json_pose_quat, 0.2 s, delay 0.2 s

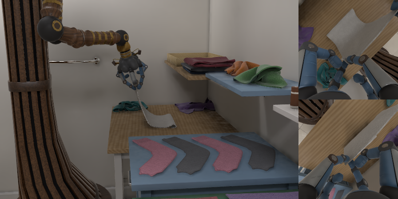R 438 -154 977, 29 12 -95, 95 -16 27, 1, tips 0 -7 177, 34 0 132, -1 13 180, -34 0 133. L 481 73 981, 22 -29 -93, -23 -94 24, 1, tips 0 8 177, 34 0 132, -1 -13 180, -34 0 132. Camera 46 -1943 1282, 25 95 -20, 97 -26 -1
{"right": {"position": [0.438, -0.154, 0.977], "rotation": [0.050, 0.748, 0.645, 0.152], "gripper": 0.001, "thumb": [0.000, -0.007, 0.177], "index": [0.034, 0.000, 0.132], "middle": [-0.001, 0.013, 0.180], "ring": [-0.034, 0.000, 0.133]}, "left": {"position": [0.481, 0.073, 0.981], "rotation": [0.135, 0.978, -0.100, 0.124], "gripper": 0.001, "thumb": [0.000, 0.008, 0.177], "index": [0.034, 0.000, 0.132], "middle": [-0.001, -0.013, 0.180], "ring": [-0.034, 0.000, 0.132]}}

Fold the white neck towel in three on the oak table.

{"right": {"position": [0.388, -0.147, 0.930], "rotation": [0.015, 0.754, 0.645, 0.123], "gripper": 0.000, "thumb": [0.000, -0.004, 0.175], "middle": [0.000, 0.006, 0.176]}, "left": {"position": [0.432, 0.080, 0.933], "rotation": [0.130, 0.984, -0.094, 0.082], "gripper": 0.000, "thumb": [0.000, 0.004, 0.175], "middle": [0.000, -0.005, 0.176], "ring": [-0.033, 0.000, 0.133]}}
